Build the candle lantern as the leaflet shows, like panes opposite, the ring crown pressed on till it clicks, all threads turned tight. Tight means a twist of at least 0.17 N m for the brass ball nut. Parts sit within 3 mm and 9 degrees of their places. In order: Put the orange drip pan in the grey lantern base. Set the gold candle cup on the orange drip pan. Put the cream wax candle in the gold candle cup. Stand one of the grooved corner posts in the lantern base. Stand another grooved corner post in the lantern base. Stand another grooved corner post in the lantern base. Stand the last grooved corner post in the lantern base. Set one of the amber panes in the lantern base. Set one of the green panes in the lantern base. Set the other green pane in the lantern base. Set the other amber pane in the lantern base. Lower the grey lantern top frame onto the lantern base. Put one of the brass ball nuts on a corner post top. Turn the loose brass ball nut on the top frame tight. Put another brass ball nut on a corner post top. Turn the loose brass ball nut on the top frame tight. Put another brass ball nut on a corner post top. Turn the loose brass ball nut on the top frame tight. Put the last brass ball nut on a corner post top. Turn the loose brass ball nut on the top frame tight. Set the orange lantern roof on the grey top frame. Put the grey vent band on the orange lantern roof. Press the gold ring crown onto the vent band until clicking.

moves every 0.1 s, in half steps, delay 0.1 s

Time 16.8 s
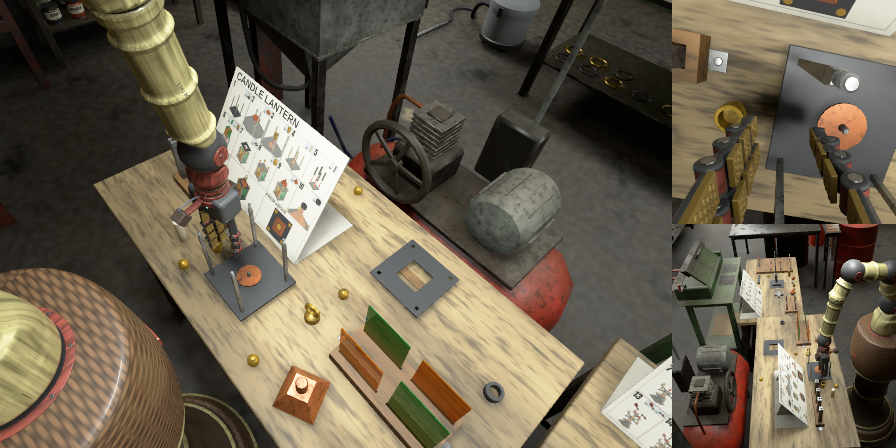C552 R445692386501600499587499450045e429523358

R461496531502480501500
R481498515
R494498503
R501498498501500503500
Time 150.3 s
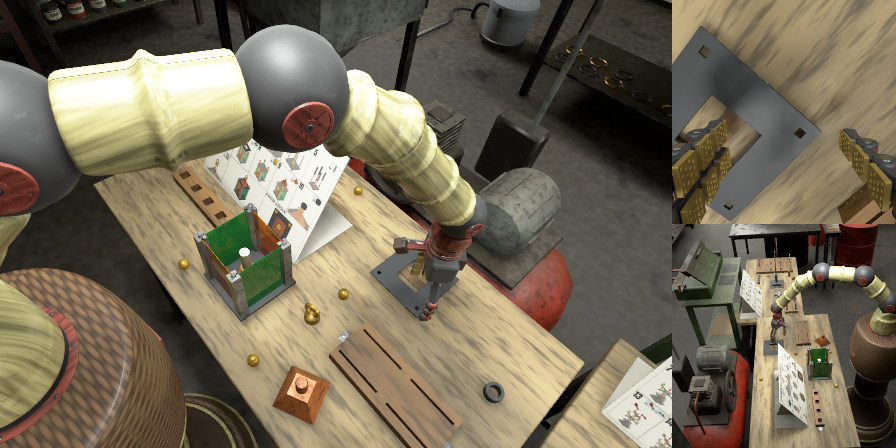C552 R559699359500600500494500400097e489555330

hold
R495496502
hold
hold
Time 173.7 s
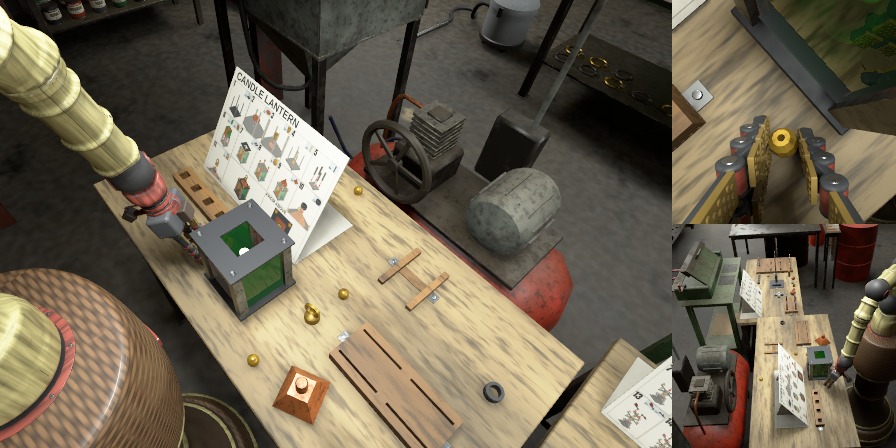C552 R431705387528596501505500400024e406544342

R469484520499500531500
R467490523497500535500
R472494523499500531500
R476494519499500527500
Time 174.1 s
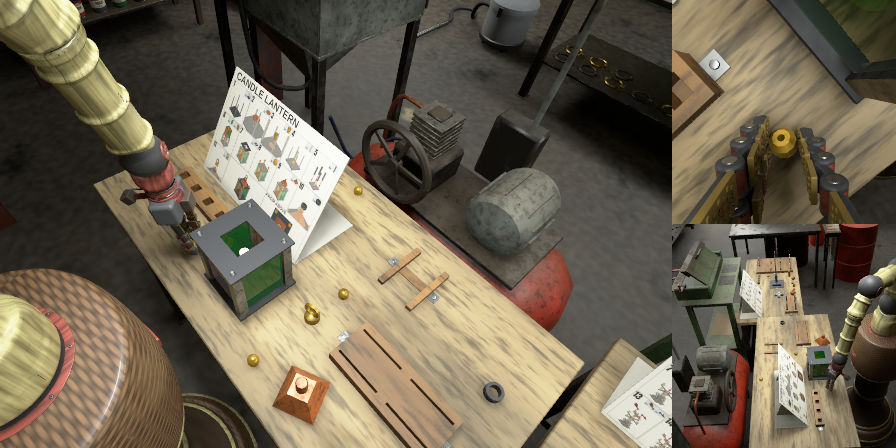C552 R425703392507600500505500400024e412536355

R475496516500500525500
R469496520500502530500
R462498525499502536500
R464502528499500545500
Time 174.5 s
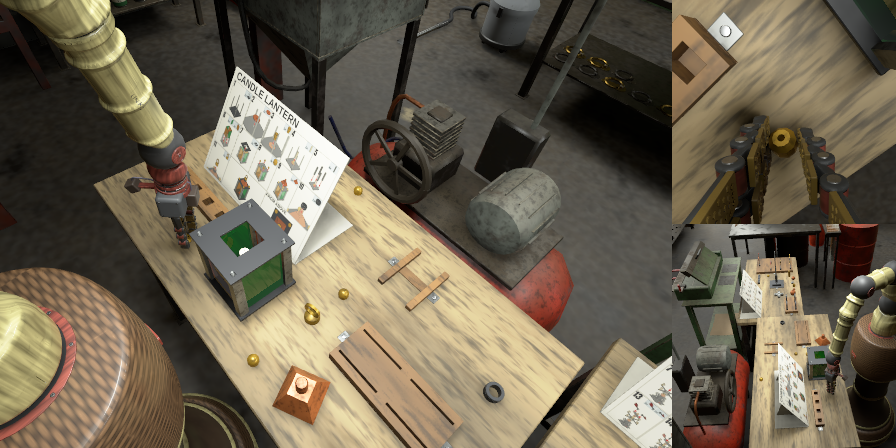C552 R419703396487599499504499400024e417537359

R471506525498500549500
R483510518499500547500
R493512508501502539500
R502510501502502526500
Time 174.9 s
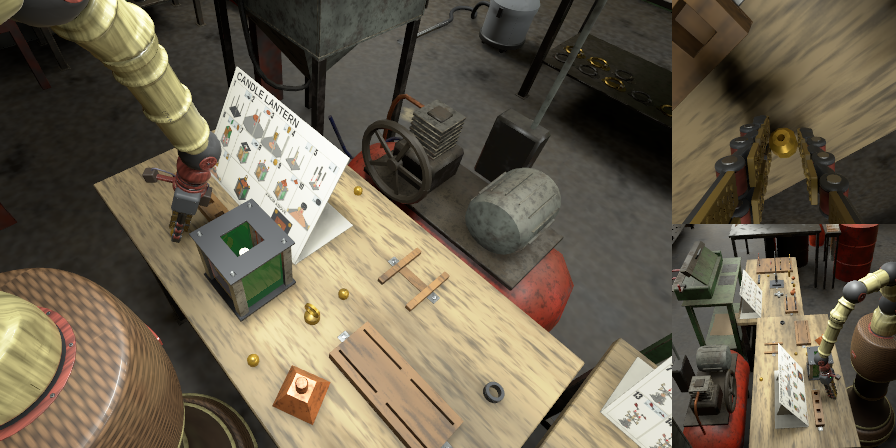C552 R415706400458591497505499400024e427548361

R502502496502500513500
hold
hold
R499498497
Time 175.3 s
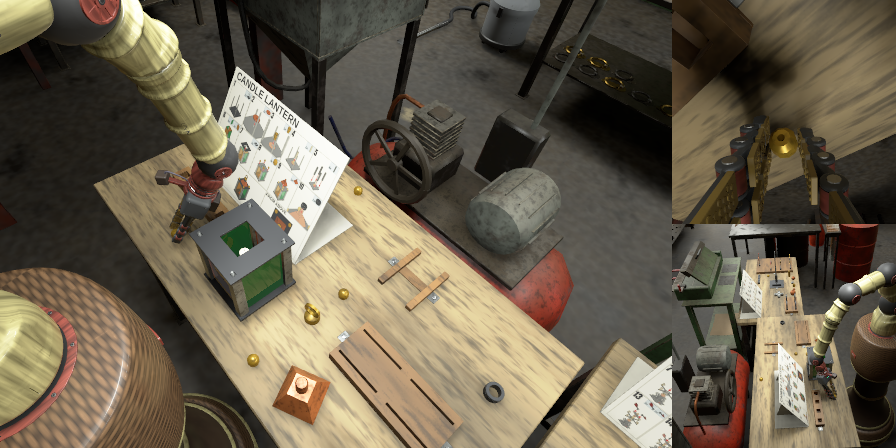C552 R415706400453588498505500400024e429550361

hold
hold
R502498496
hold
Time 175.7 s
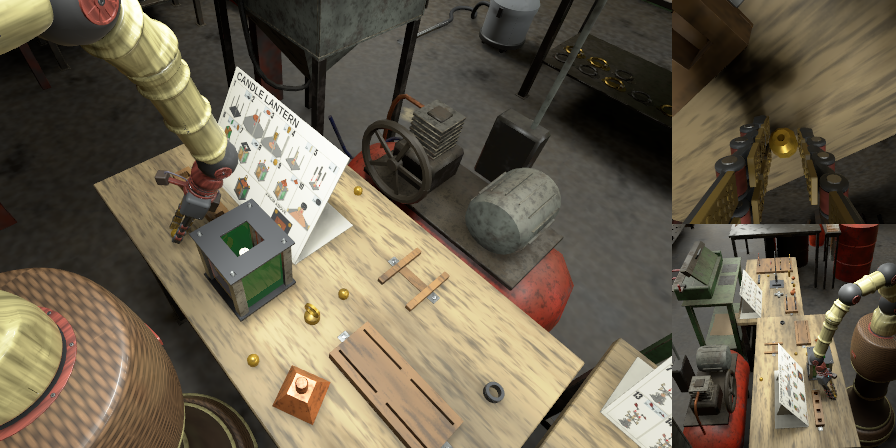C552 R415707400453588498505500400024e430550361

hold
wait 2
R499498497
R499500497
R499502497
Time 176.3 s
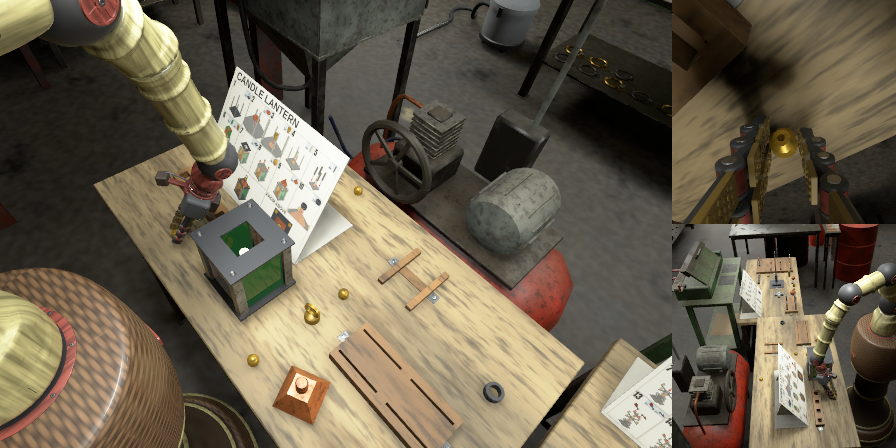C552 R415707400453588498505500400024e430551361

R501502498
R501496498
hold
hold
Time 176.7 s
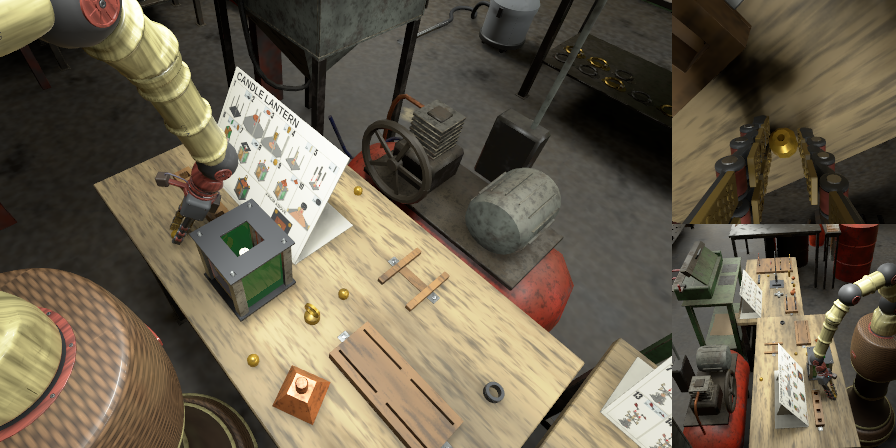C552 R415707400453588498505500400024e430551361

hold
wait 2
R500496496500500500513
hold
hold
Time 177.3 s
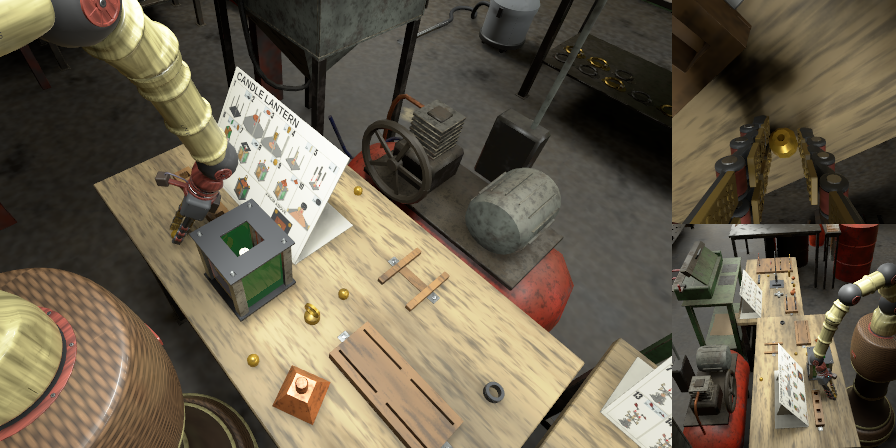C552 R415707400453588498505500400024e430551361

hold
hold
hold
hold
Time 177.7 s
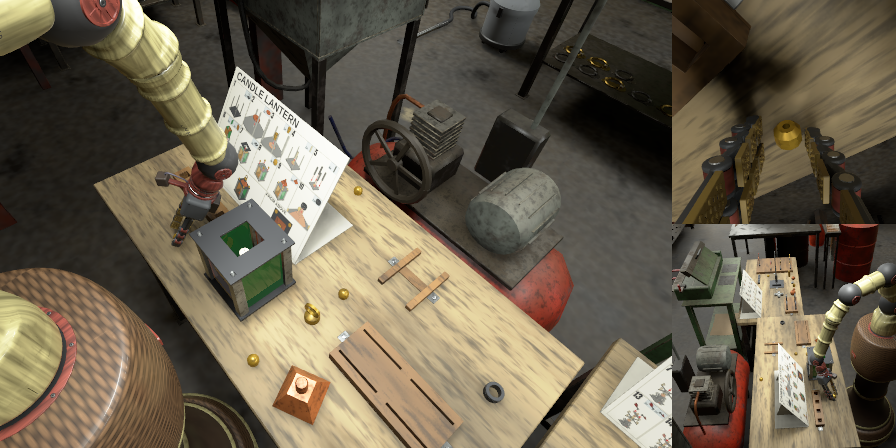C552 R415707400453588498505500400037e430551361

R508482498
R519464499
R525452500
R524454497
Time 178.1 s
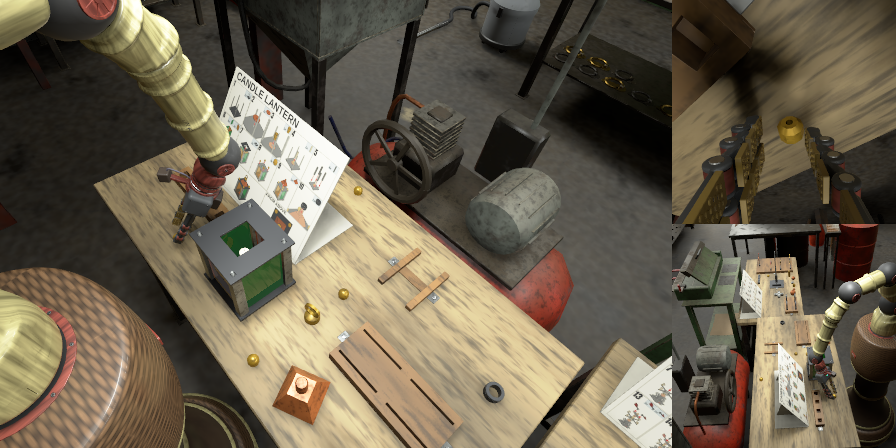C552 R418702400453588498505500400037e431547359

R514466499
hold
R499496497
hold
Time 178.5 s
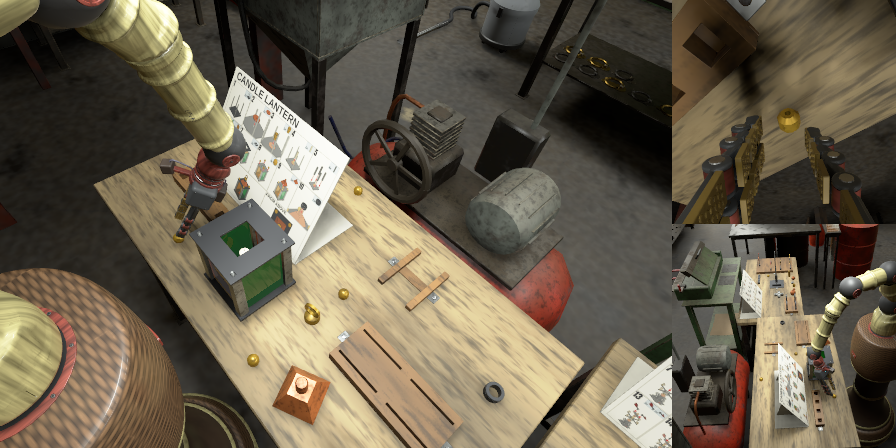C552 R420698400453588498505500400037e431544358

hold
hold
hold
R499496497
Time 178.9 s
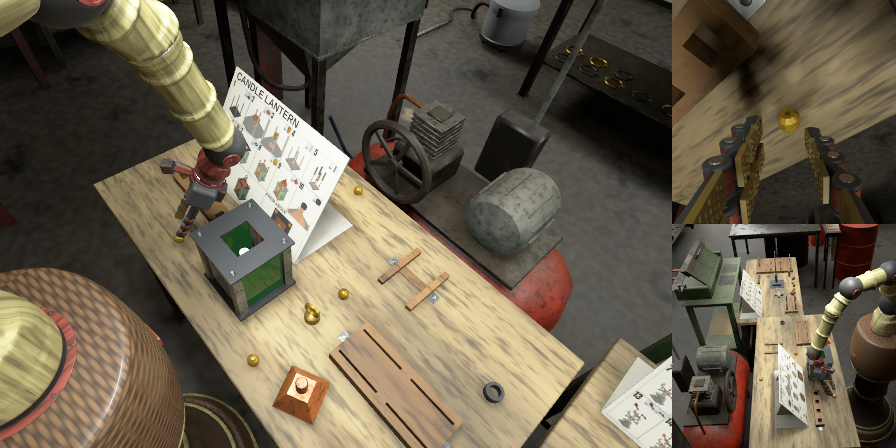C552 R420698400453588498505500400037e431544358

hold
hold
hold
R499496497499500497500
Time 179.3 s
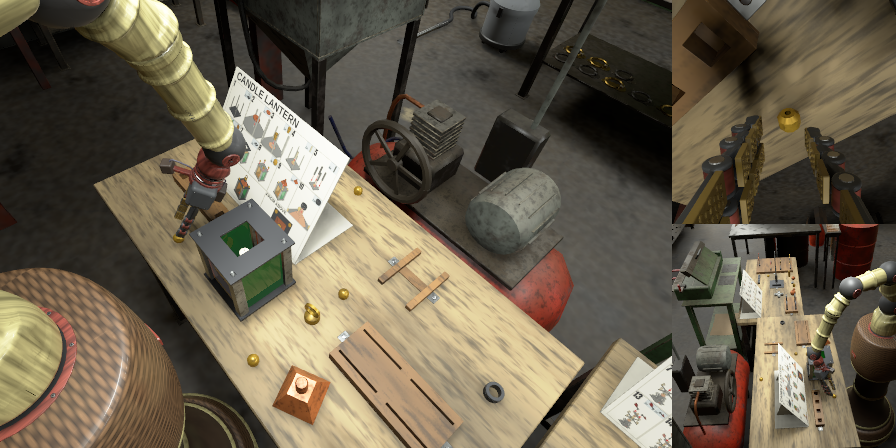C552 R420698400453588498505500400037e431544358

R491494495501500485500
R481494492501498469500
R476496489501496455500
R478496490502496451500
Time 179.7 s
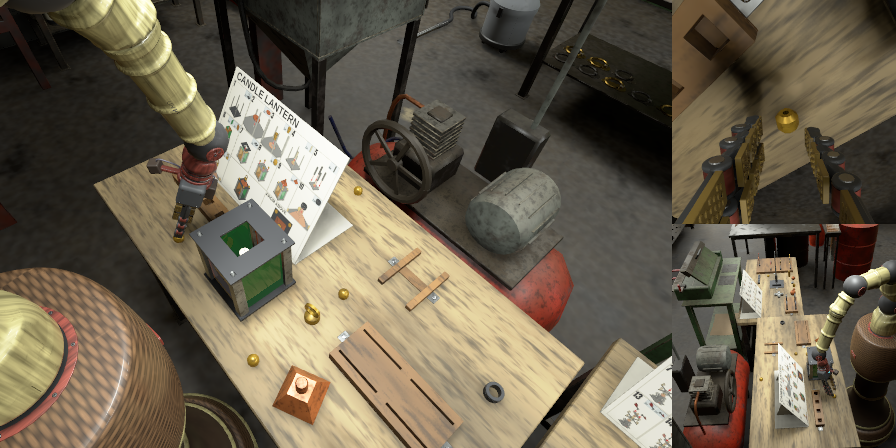C552 R417698399471596498506499400037e422537357

R484496491504496450500
R487494495505498457500
R487496495503498465500
R488496496501498469500
